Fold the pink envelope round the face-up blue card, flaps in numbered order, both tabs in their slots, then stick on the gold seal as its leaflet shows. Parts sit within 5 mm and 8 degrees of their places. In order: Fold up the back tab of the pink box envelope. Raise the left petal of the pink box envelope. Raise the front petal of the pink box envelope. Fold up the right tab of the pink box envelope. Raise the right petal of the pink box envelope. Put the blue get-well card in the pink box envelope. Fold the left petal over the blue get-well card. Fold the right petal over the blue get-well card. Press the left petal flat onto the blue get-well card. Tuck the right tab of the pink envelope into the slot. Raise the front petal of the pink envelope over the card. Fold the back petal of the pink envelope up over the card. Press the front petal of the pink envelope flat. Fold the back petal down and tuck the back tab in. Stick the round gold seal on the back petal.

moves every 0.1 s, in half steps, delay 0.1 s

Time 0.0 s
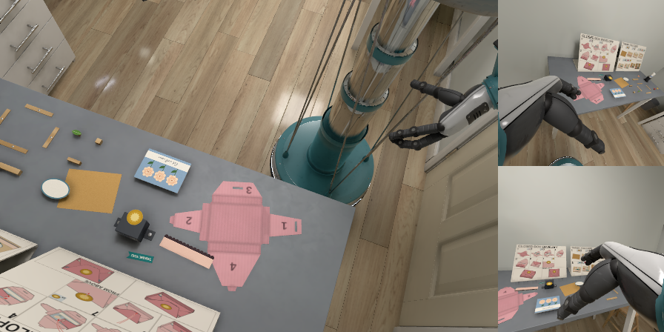C566 R469639415510567426423458452096t515488623i521606624m504606625e530580497 L588645348434558547539473588096t515512623i521394624m504394625e697593370

hold
Lt507496501i500497499m500499500
Lt537474501i501491496m500491499
Lt557443487i503475486m500478495
Lt549419466i505470479m500462483
Lt509413453i504473478m500465479
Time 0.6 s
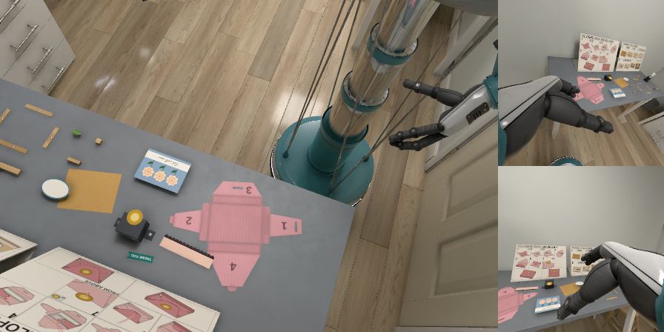C566 R469639415510567426423458452096t515488623i521606624m504606625e530580497 L588645348434558547539473588089t553487623i522384620m504383624e697593370

Lt485439464
Li501495495
Lt488491496i499500500m501500500
Lt495506506i493523517m500522515
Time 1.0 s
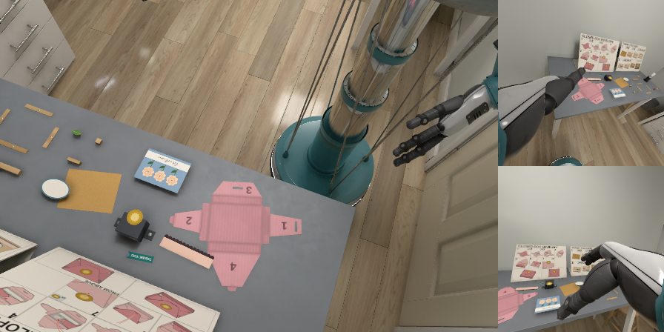C566 R469639415510567426423458452096t515488623i521606624m504606625e530580497 L588645348434558547539473588031t563401576i526361603m504348604e697593370

Lt492521512i490557525m500576517
Lt483535511i494577518m501600481
Lt471543500i498560504m502574456
Lt473536493i500529497m502531461
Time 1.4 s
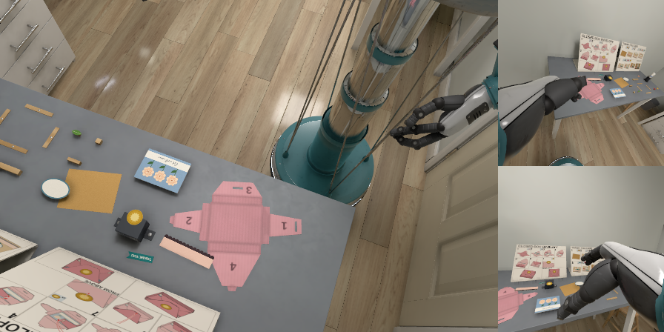C566 R469639415510567426423458452096t515488623i521606624m504606625e530580497 L588645348434558547539473588000t550418588i516418629m504426618e697593370

Lt483522494m501506485
Lt492509498i500503499m500502493
Lt496505498i501504499m500500494
Rm500498500 Lt497503498i501504499
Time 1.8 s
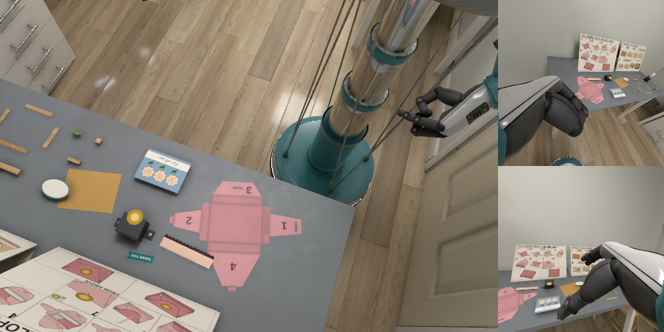C566 R469639415510567426423458452096t515488623i521606624m504606625e530580497 L588645348434558547539473588000t524453582i516447626m506456579e697593370

Ri498500500m500481499 Li501504499
Ri496500500m500456485 Li500503499
Ri495500500m501445462 Li500501500
Rm502460457
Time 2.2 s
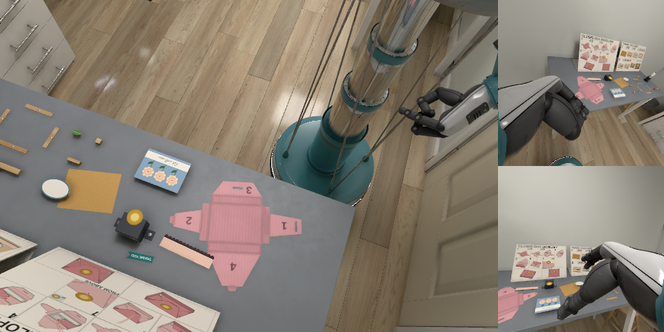C566 R469639415510567426423458452091t515488623i519605624m504583622e530580497 L588645348434558547539473588000t521456580i517452625m506456574e697593370

Ri498500500m502483470
Rm501496488
Rm500499494
Rm500500495
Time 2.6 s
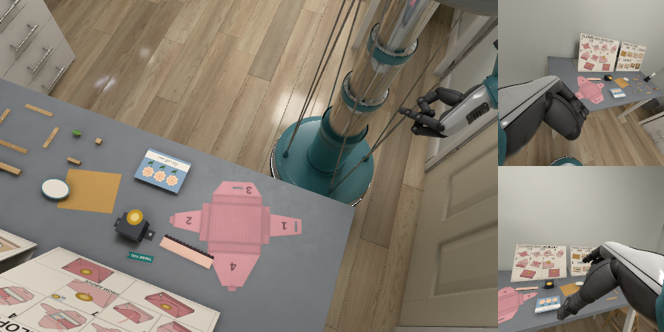C566 R469639415510567426423458452071t515488623i516605624m506543579e530580497 L588645348434558547539473588000t521456580i517452625m506456574e697593370

B501496502
B503487508
B507475516
B511463523
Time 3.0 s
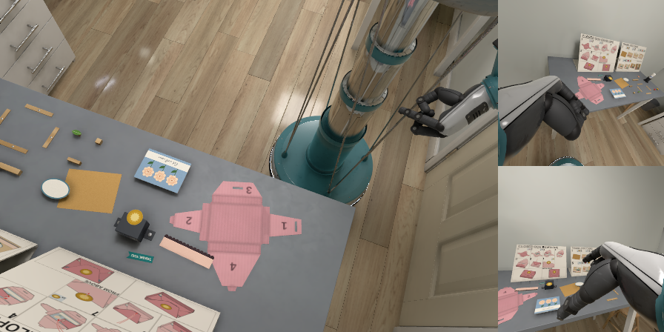C566 R468639414510567426423458451072t515488623i516605624m506543574e527580497 L588645348433558546538473588000t521456580i517452625m506456574e695593371

B514453529
B516446534
B517442537
B518440538
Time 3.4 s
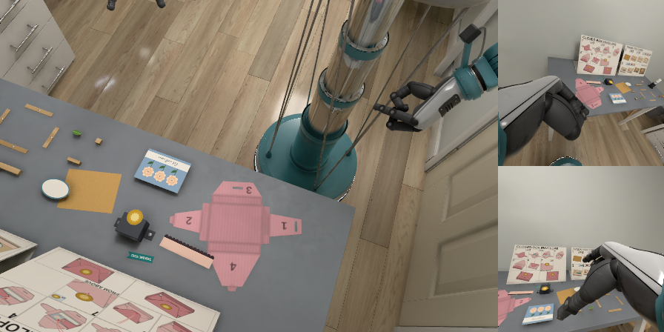C566 R448639406517567427428458445072t515488623i516605624m506543574e501580493 L573645350430558541530473591000t521456580i517452625m506456574e679593382

B518441537
B517446535
B514453530
B511462524
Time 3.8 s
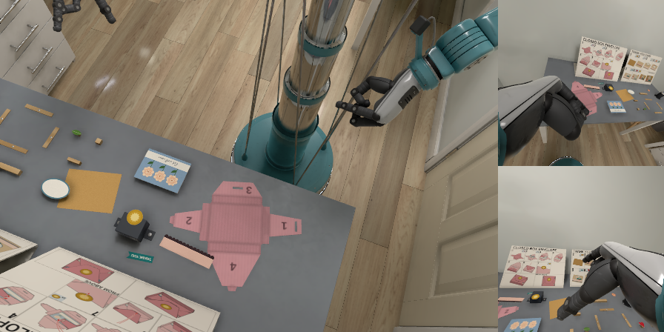C566 R424640392525567430434458437072t515488623i516605624m506543574e467580484 L555645351426559532519473594000t521456580i517452625m506456574e657593394

B508473517
B504485510
hold
hold
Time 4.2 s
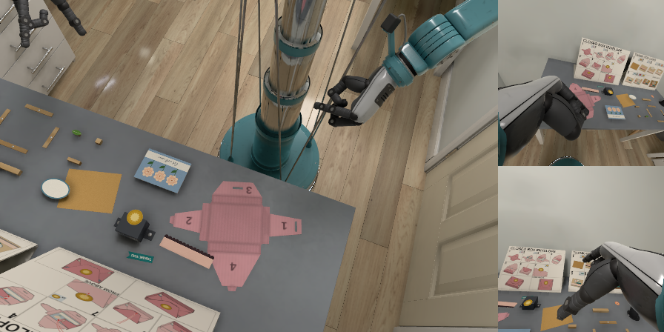C566 R412640384529567431438459433072t515488623i516606624m506543574e451580479 L545645350424559528514473595000t521456580i517452625m506456574e645593399

hold
hold
hold
R487502474497508505500t500502501i500498501 L488490490493502497500 B500500500
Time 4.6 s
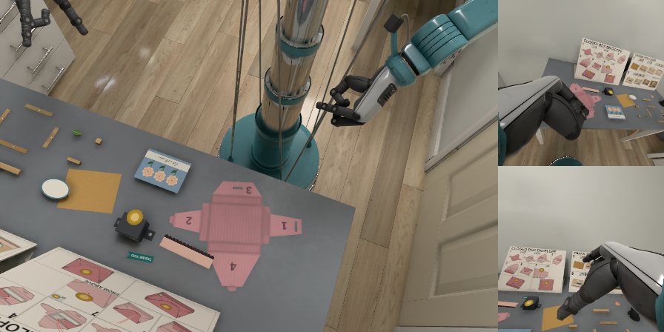C566 R414639384529567431438458434072t515488623i516606624m506543574e451580479 L547645350424558528514473595000t521456580i517452625m506456574e645593399

R480500447494514509500t500507501i500493501 L482478479487504494500
R479500427496518511500t500512501i500488501 L476466466479506494500
R478502419498520511500t500513501i500489500 L468458457474508492500
R478504408502522510500t500510501i500492498 L461454454472510489500
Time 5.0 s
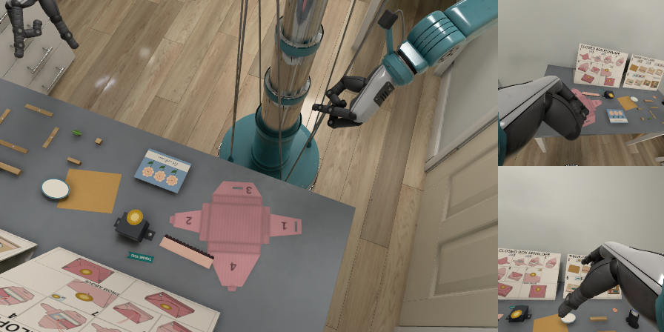C566 R410640375519566427435453440062t515493624i515597626m506543574e453586473 L543641346426563525516481597000t521456580i517452625m506456574e642594398

R485506401505520507500i500491490 L460454456470510489500
R500506394511514504500t500501497i500488482 L462454458470508491500
R515506388514506500500t500505493i500490485 L464454458470508491500
R534500380518496497500t500509485i500498492 L464454456472508489500
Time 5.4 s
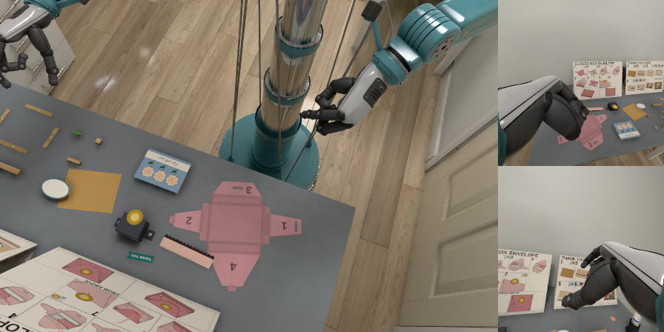C566 R407641354507569428430452447043t515504625i516581616m506543574e453594459 L536632336433573515522500598000t521456580i517452625m506456574e636597392

R551494375520488497500t500510484i500499498 L462454456472508489500
R571484376522476496500t500507492i500498499 L462456456472508491500
R589474381520466497500t500506502i501492498m500500498 L464456458470510491500
R595462396518458499500t500502497i500499500m500501500 L466458459472510491500
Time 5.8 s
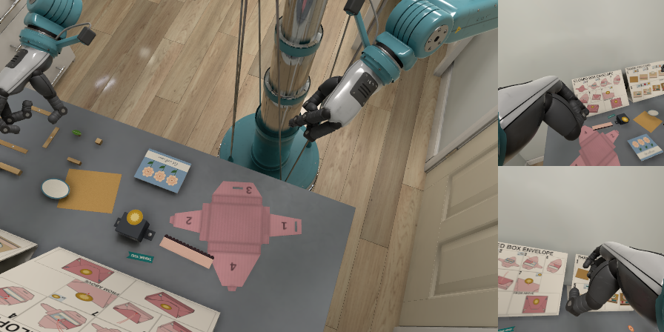C566 R418640328514578439434461436030t516515609i516577607m506543574e439590441 L528622327439579503528518594000t521456580i517452625m506456574e628597384

R600454409514454500500t500503497i500497499m500500499 L469460461474508490500
R597446426508452501500t500498496i499504501m500500501 L469464465476506492500
R593442441504450501500t500499499 L472466468479506494500
R591438449501450504500t500499499 L475470472481506493500
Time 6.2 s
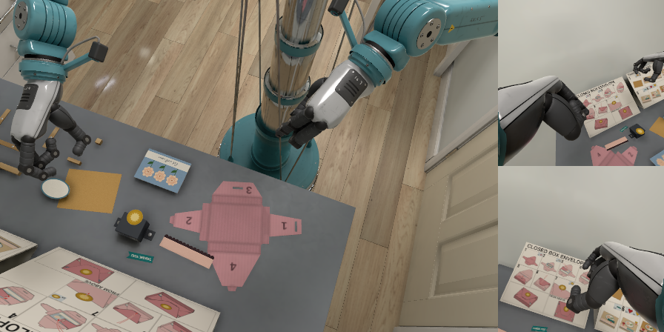C566 R439632309530583453457468415025t516518608i517573607m506544573e425575419 L521614318445583491536534587000t521456580i517452625m506456574e621596376

R588434458499450504500 L480474477483506495500e485488472
R587432464495450505500 L484478480485504497500e490488475
R578432472493452505500 L492488487491502497500e493492485
R574436481493454505500 L495496497
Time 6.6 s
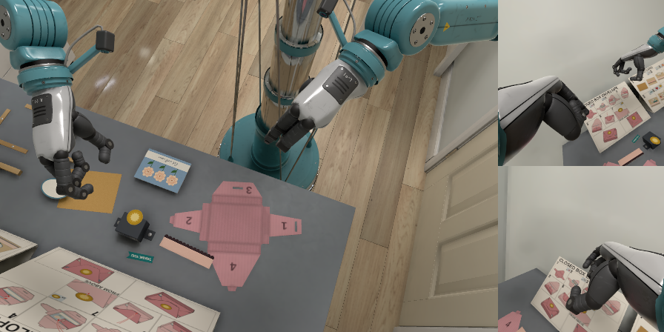C566 R457619300540585465490466406028t516517607i516577608m506544574e421556402 L517608312448583482541543581000t521456580i517452625m506456574e618594370

R547454490494470503500
R522482498498486502500
R506498501500496500500 L500500500
hold
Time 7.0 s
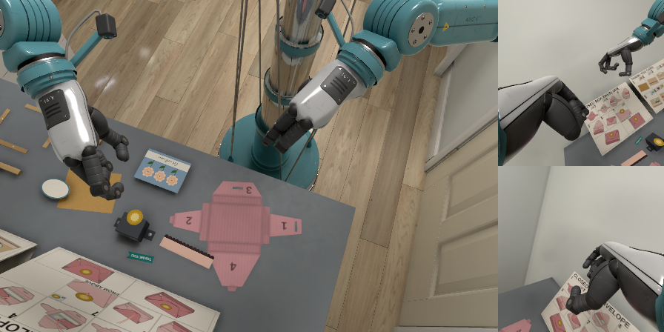C566 R467609297544585471512463408028t516517607i516577608m506544574e423543392 L516608312448583481541544580000t521456580i517452625m506456574e617593369

hold
R502502500
R502506502 L500504500e497508505
R500512502e498514502 L500512500e495518509
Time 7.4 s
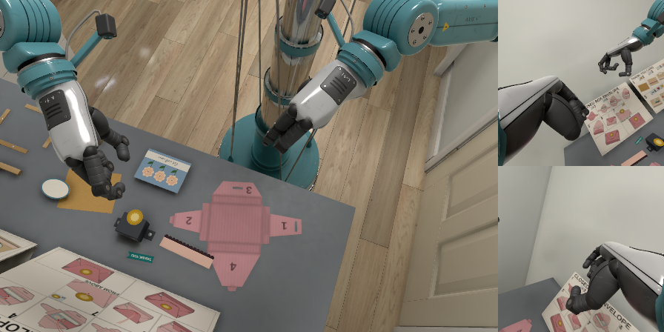C566 R467610297545585471512463408028t516517607i516577608m506544574e423543392 L516608311448583481541544580000t521456580i517452625m506456574e617593369

R500520500e498522502 L500520500e494528509
R500526500e500528500 L500526500e494534509
R500532500e500534500 L500532500e494540509
R500538500e500538500 L500538500e494544509
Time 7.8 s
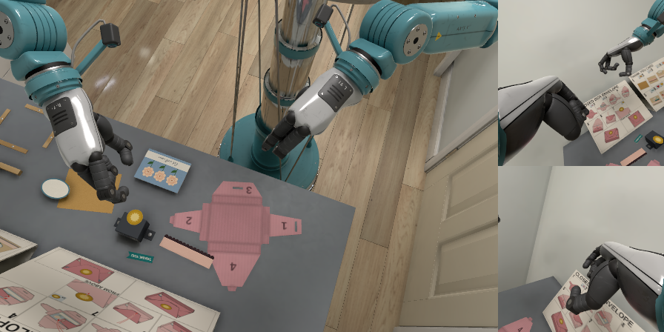C566 R467614297545585471512463408028t516517607i516577608m506544574e423547392 L516613311448583481541544580000t521456580i517452625m506456574e616599371

R500546500e500544500 L500546500e495548509
R500552500e502550500 L498552500e496550511
R500548500e500548500 L498550500e495548509
R500544500e500544500 L500544500e495546507
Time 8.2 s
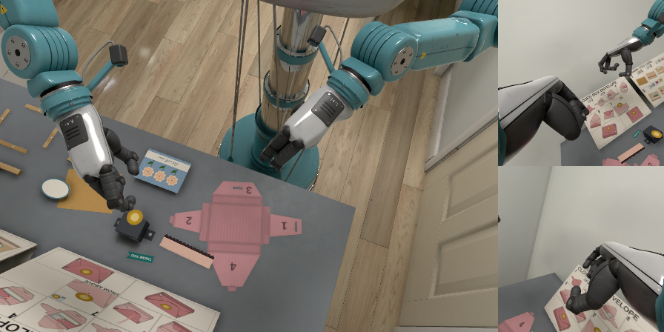C566 R467624297545585471512463408028t516517607i516577608m506544574e423557392 L516623312448583481541544580000t521456580i517452625m506456574e615608373

R500542500e500542500 L502542500e497546505
R500542500e500542500 L500542500e497546505
R500542500e498542500 L500542500e497546505
R500542500e498542500 L500542500e497546505
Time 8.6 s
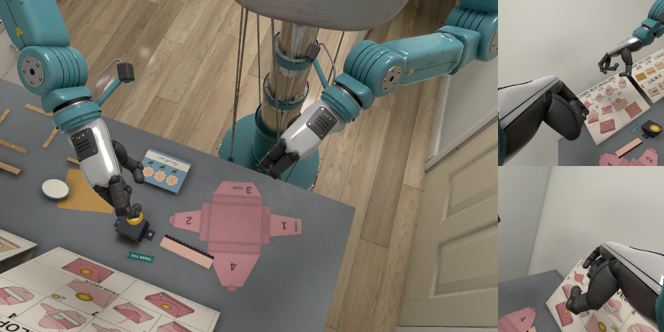C566 R467633297545585471512462408028t516517607i516577608m506544574e423566392 L516632311448583481541544580000t521456580i517452625m506456574e614618374

R500544500e500544500 L500544500e499546504
R500542500e498542500 L500542500e498544502
R500540500e498540500 L500540500e498544502
R500542500e498542500 L500542500e496546503
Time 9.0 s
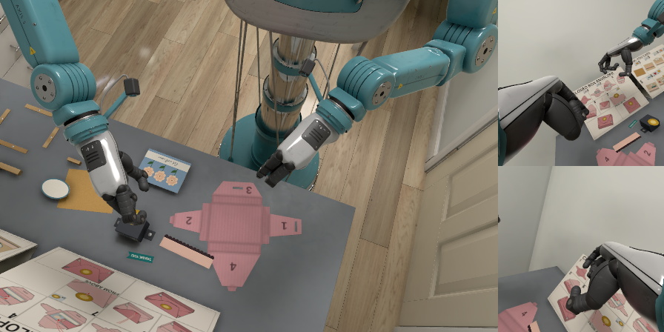C566 R467642297545585471512462408028t516517607i516577608m506544574e423575392 L516641311448583481541544580000t521456580i517452625m506456574e613628375

R500542500e498544500 L500542500e496546503
R500542500e498542500 L500540500e496546503
R500544500e498544498 L500542500e496546503
R500544500e498544498 L500544500e496546503
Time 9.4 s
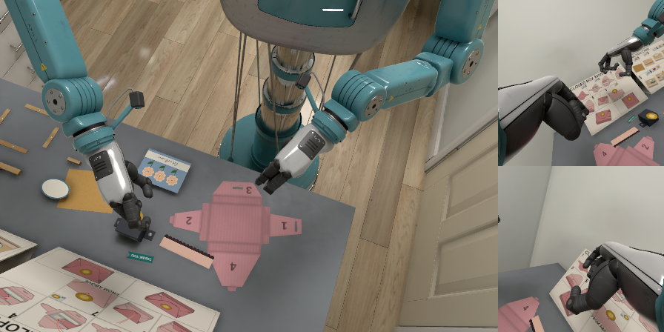C566 R467651297545585471512462408028t516517607i516577608m506544574e422584392 L516650311448583481541544580000t521456580i517452625m506456574e613637376

R500542500e498544500 L500544500e498546502
R500540498e498542498 L500542500e498546502
R500546500e498546498 L500544500e496546503
R500544500e498544500 L500544500e496546503
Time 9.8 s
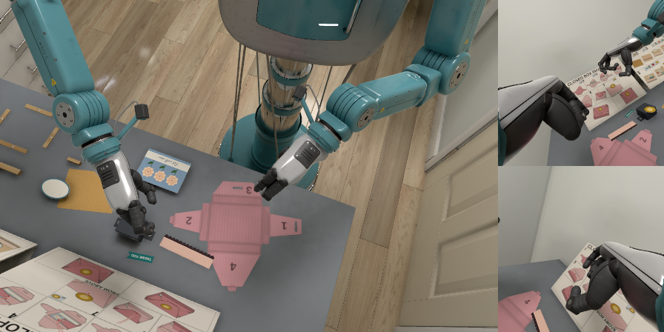C566 R467660297545585471512462408028t516517607i516577608m506544574e422593391 L516659312448583481541544580000t521456580i517452625m506456574e612647376

R500542500e496544501 L500542500e498546500
R500542500e496544499 L500542500e498548500
R500546500e496548499 L500546500e496548503
R500544500e496546501 L500544500e496546503
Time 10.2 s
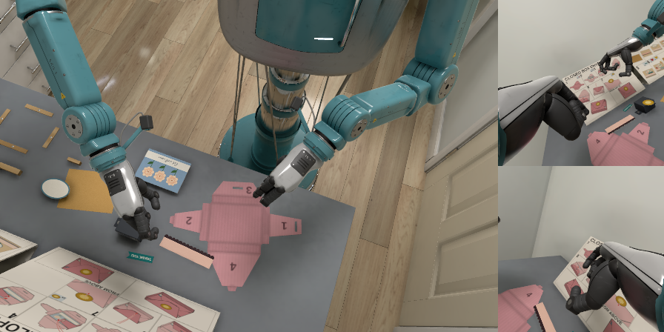C566 R467670297545585471512463408028t516517607i516577608m506544574e421603391 L516668311448583481541544580000t521456580i517452625m506456574e612657377

R500540500e496542499 L500538500e496544501
R500540500e496542499 L500540500e496546501
R500542500e496544499 L500544500e496548501
R500546500e496548499 L500546500e496548503
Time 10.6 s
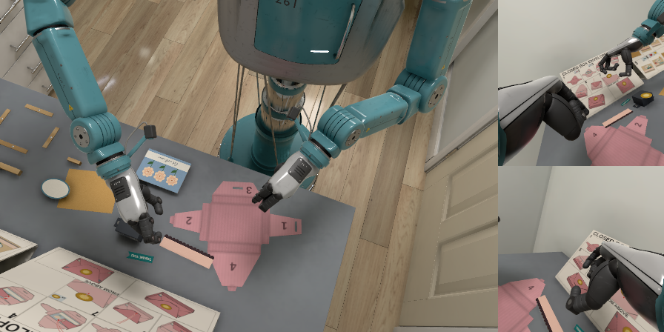C566 R467679297545585471512463408028t516517607i516577608m506544574e420612391 L516677311448583481541544580000t521456580i517452625m506456574e611666377

R500544500e496546499 L500544500e496546503
R500540500e494544499 L500540500e496546501
R500542500e494546499 L500542500e496548501
R500544500e494548499 L500546500e496550503
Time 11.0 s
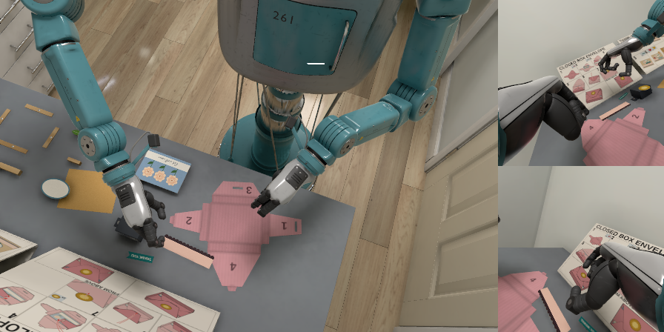C566 R467688297545585471512462408028t516517607i516577608m506544574e419621391 L516686311448583481541544580000t521456580i517452625m506456574e611676377

R500544500e494548499 L500544500e496550503
R500544500e494548499 L500542500e494548503
R498542500e494546499 L500542500e494548503
R500538500e492542501 L500538500e494548501
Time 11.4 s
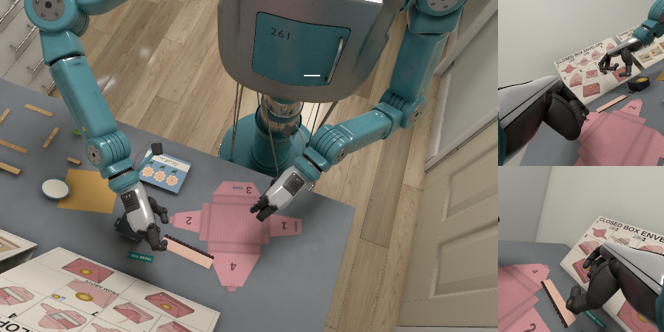C566 R467697297545585471512462408028t516517607i516577608m506544574e418631391 L516695312448583481541544580000t521456580i517452625m506456574e610687378

R500530500e490538500 L500530500e494548499
R500522500e492528501 L500522500e494538499
R500514500e496518501 L500516500e494524503
Re500510500 L500508500e495510505
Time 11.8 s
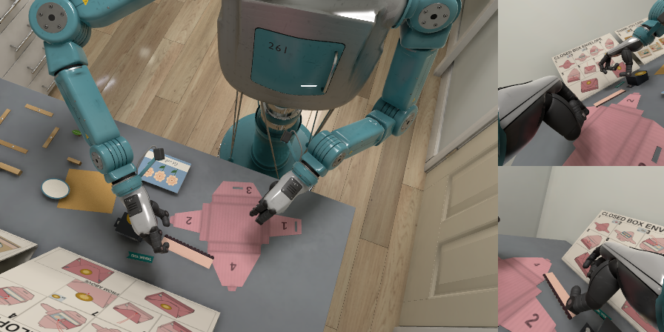C566 R467703297545585471512463408028t516517607i516577608m506544574e416639391 L516701311448583481541544580000t521456580i517452625m506456574e609696378

hold
hold
R500504500
hold
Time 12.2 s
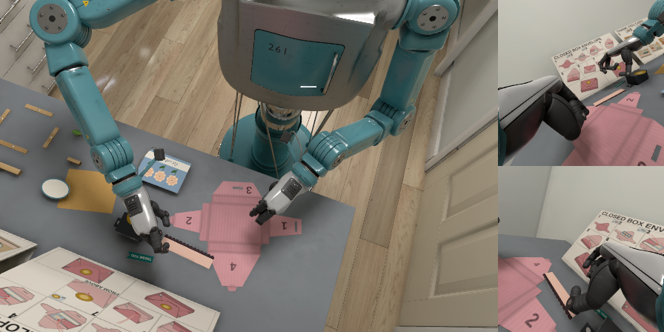C566 R467703297545585471512462408028t516517607i516577608m506544574e416640391 L516702311448583481541544580000t521456580i517452625m506456574e608698379

hold
R506516487508500501500 L485516497e498498490
R509534472514500502500 L470532491e495494481
R509552460521500502500 L461550487e489492473
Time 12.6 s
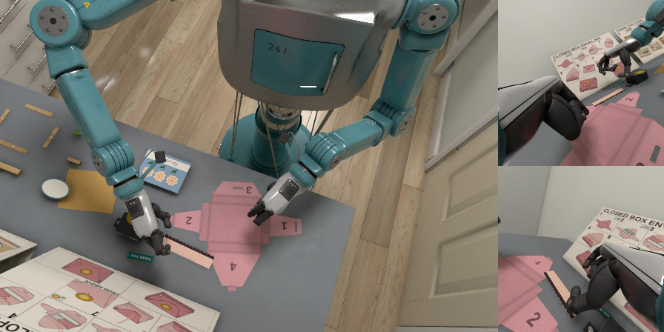C566 R468705296545586474512466407028t516517607i516577608m506544574e416639389 L514704311448583481541544580000t521456580i517452625m506456574e608698378

R507562460525500504500 L459558487e482496481
R502556467523500506500 L468556489
R500548480519502505500 L481548495
R499538494 L492538499
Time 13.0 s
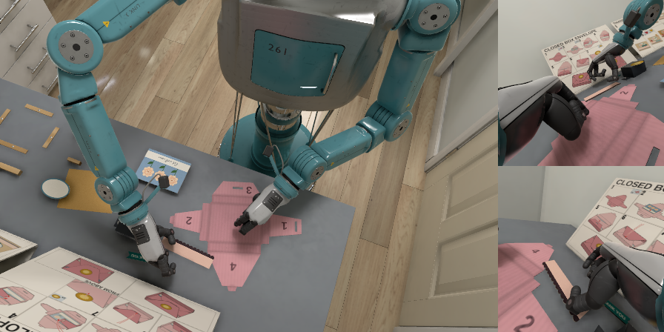C566 R469717289543590489513481403028t516517607i516577608m506544574e429632370 L507715308448583481541543580000t521456580i517452625m506456574e604697374

R500530500 L498530500
R500518502 L500518500
R500512502e498512502 L502508500
Re498512502 L508508501
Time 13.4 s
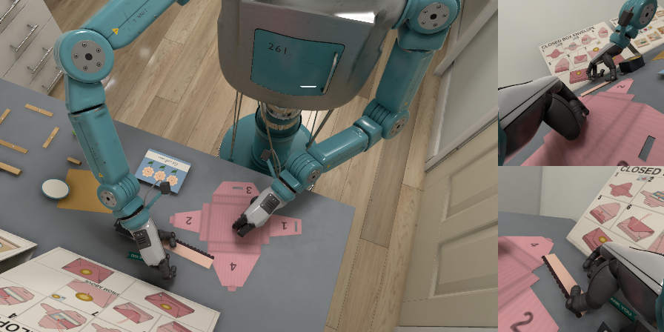C566 R469721289543590491512484402027t516518606i516577608m506544574e433633366 L506719309448583481541544580000t521456580i517452625m506456574e603697376

L516506501
L525506504i500502499
L530506507
L530506511
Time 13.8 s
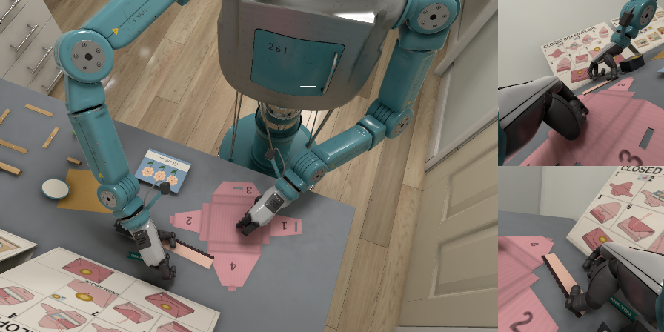C566 R469721289542590491512485402027t517518606i516577608m506544574e433633366 L510719309447583481541544580000t521456580i517450625m506456574e605697376

L529508515i500504499
Rt498499501 L520508511
L509504505i501506498
L502492500
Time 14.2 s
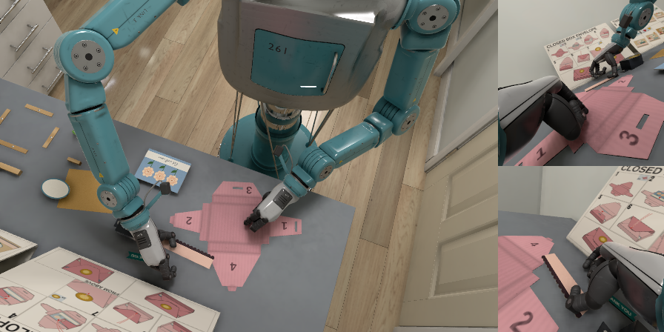C566 R469721289542590491512485402027t517518606i516577608m506544574e433633366 L514719312447583481541544580000t521456580i517449625m506456574e610697379

L502478498i501506498
Rt498498500 L506460489503494491500i500501500
L514450475505486483500i500498501
L523444455508478476500e475486448
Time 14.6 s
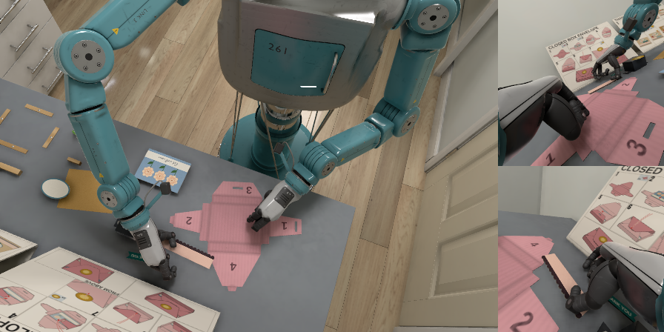C566 R469721289542590491512485402027t516518606i516577608m506544574e433633366 L516714310452585481540541582000t521456580i517454624m506456574e610697378

L530448438509474472500e476472421
L529462436510476474500e482466420
L523478447507482481500e489468435
L515492471504490487500e495480462
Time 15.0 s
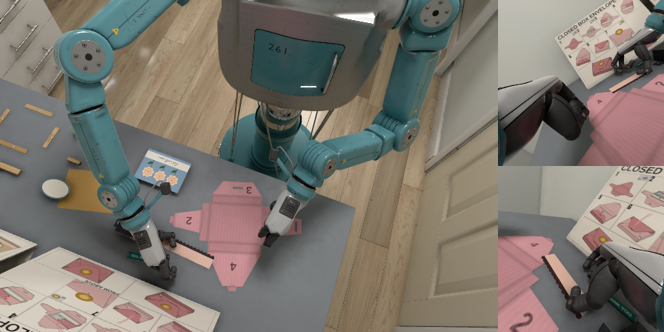C566 R469721288542590491512485402028t516517606i516577608m506544574e433633366 L522705299471593480532530590000t521456580i518452624m506456574e605692364

L506498489e500492486
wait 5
Rt498499501
hold
L497502496
hold
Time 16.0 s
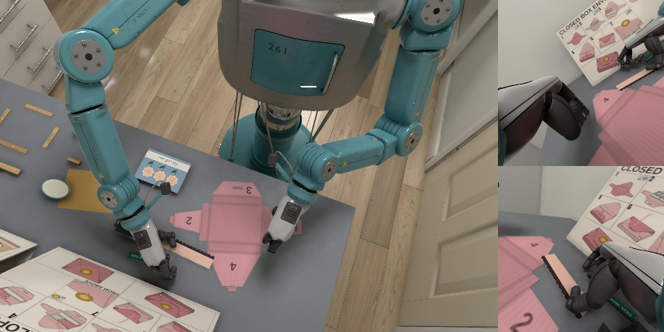C566 R469721289542590491512485402028t516517607i516577608m506544574e433633366 L524704296475595480531528591000t521456580i518452624m506456574e605690360

hold
hold
R500506502 L486506511494508501500
R500502502e493508507 L470512524486518502500
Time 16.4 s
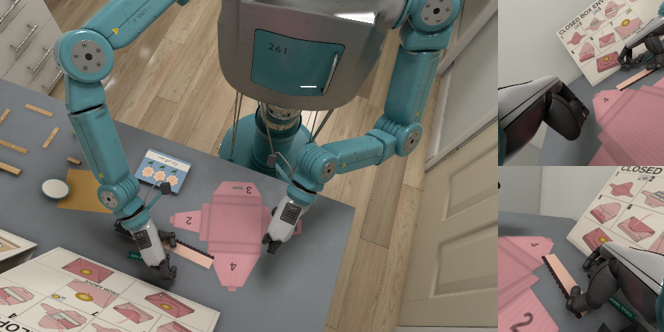C566 R469721289542590491512485402028t516517607i516577608m506544574e433633366 L523704296475595480531527591000t521456580i518452624m506456574e605690359

Rt499499500e493508507 L456522536478526504500
L446528542475532506500
L446538542473536507500
L452542537475534506500
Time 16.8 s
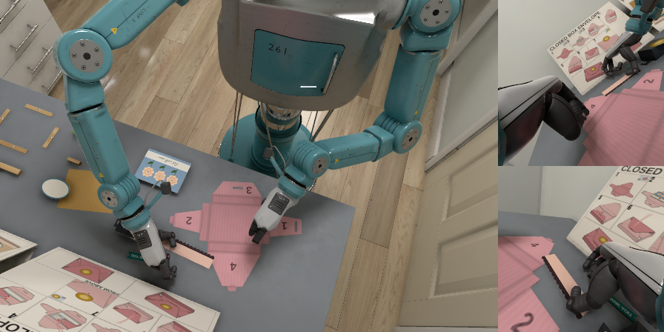C566 R470721289542590491512485402028t515517607i516577608m506544574e432633366 L514708302469591472545540580000t521456580i518452624m506456574e606692363

Rt500499500 L464544527478528504500
L478538516484520503500
L491532506491512504500
L496528503
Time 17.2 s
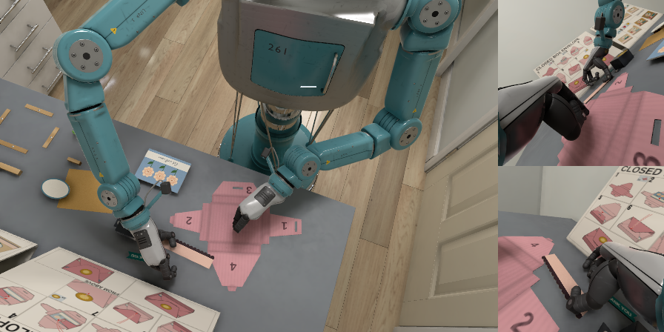C566 R469721289542590491512484402028t516517607i516577608m506544574e432633367 L506716308460585465558553562000t521456580i518452624m506456574e607693367

hold
L502506500
L508504501
Rt500499500 L516504501
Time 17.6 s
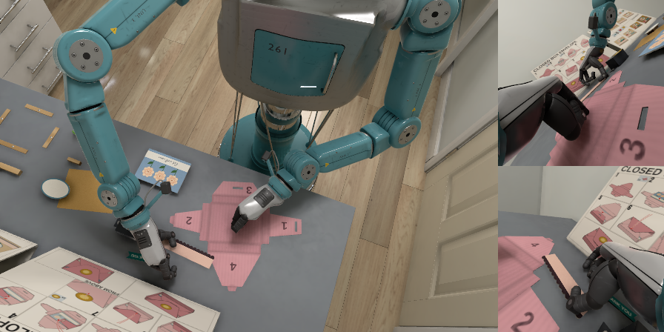C566 R470721289542590491512484402028t516517607i516577608m506544574e432633367 L506719308458583465559555559000t521456580i518452625m506456574e608694368

L525504504i499501500
L530504507
L530504511i500502499
L527502516
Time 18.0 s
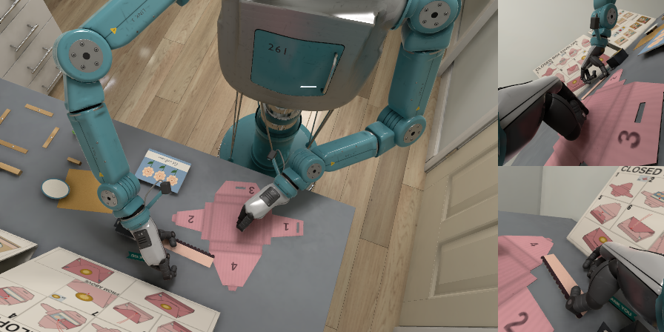C566 R470721289542590491512484402028t516517607i516577608m506544574e432633367 L510719309457583465559555559000t521456580i517451625m506456574e612694369

L518504511
L509504505
Li499500500
Rt500500499
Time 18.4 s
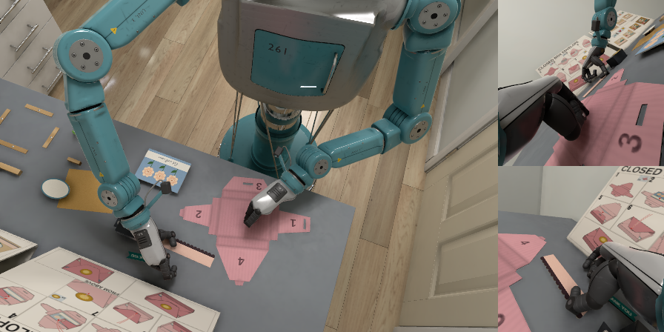C566 R470721289542590491512484402028t516517607i516577608m506544574e432633367 L513719312457583465559555559000t521456580i517453624m506456574e615694371

Li499499500
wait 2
R500486498 L502492498i499498501e504494487
R502474502 L502480498502498498500
R512468512502502498500t500499500 L506468491507492495500
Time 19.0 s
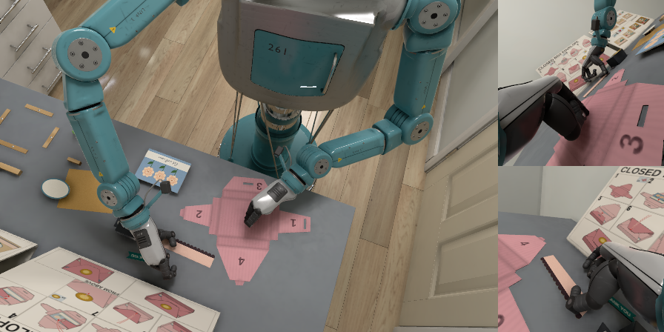C566 R470719289542590491512484402027t516518606i516577608m506544574e432633367 L514718311458584465559555560000t521456580i517453624m506456574e616694371

R527472528504506497500t500499500 L511466484513486492500i500499500
R552472544505510495500t500500501 L516462467518478489500
R571476557509512492500t500501500e455556567 L522462451524474488500
R578480559509512492500t500501500e471562556 L526468441526470485500i500498501
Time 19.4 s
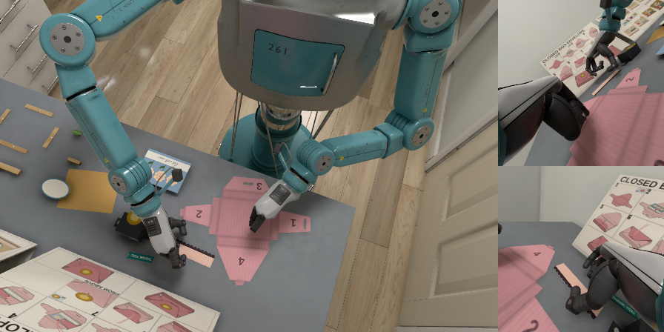C566 R478713296544589492507487401028t516517607i516577608m506544574e425633374 L517711307467589469554544572000t521456580i518454624m506456574e614692365

R581486555507514493500e489560539 L527478434526470485500i500498501
R580494551505514493500e502556522 L523486435526472485500
R575498546505512493500 L521488437524472486500
R563502538505510493500 L519492448520476488500
